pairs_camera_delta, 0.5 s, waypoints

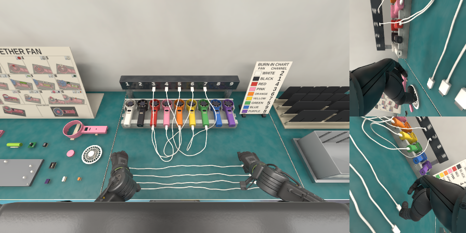R 303 213 629, 20 52 83, -18 -82 55, 12, tips 14 22 91, 14 56 92, 5 37 62, -8 34 55, -18 32 50. L -259 204 623, -67 32 67, -14 83 -54, 14, tips 14 -20 91, 14 -58 92, 5 -37 63, -8 -34 55, -18 -33 50. Base. Head 0 56. Camera 696, 0 -56 -83

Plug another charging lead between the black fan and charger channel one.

R: position x=+34 y=+18 z=+24 rotation rx=+0.0 ry=+5.9 rz=+8.7 grip=-1 thumb thumb_x=+0 thumb_y=+0 thumb_z=+0 index index_x=+0 index_y=-1 index_z=+0 middle middle_x=+0 middle_y=+0 middle_z=+0 ring ring_x=+0 ring_y=+0 ring_z=+0 little little_x=+0 little_y=+0 little_z=+0 | L: position x=-18 y=+32 z=+27 rotation rx=-0.6 ry=-5.6 rz=-6.9 grip=-1 thumb thumb_x=+0 thumb_y=+0 thumb_z=+0 index index_x=+0 index_y=+1 index_z=+0 middle middle_x=+0 middle_y=+0 middle_z=+0 ring ring_x=+0 ring_y=+0 ring_z=+0 little little_x=+0 little_y=+0 little_z=-1 | base forward=+0 left=+1 turn_left=+0.0
